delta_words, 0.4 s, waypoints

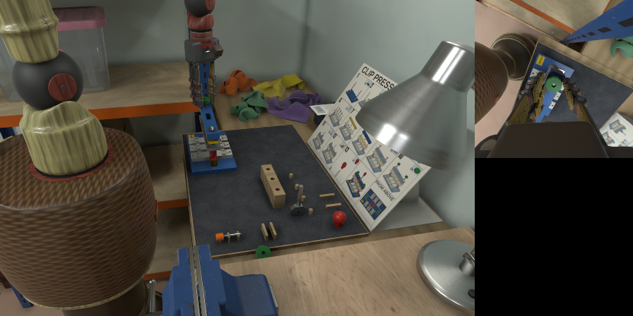R -100 429 993, 0 100 0, 78 0 63, 38. Camera 551, 0 55 84, 100 0 0

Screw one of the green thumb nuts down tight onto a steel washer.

R right 0 ccw 49
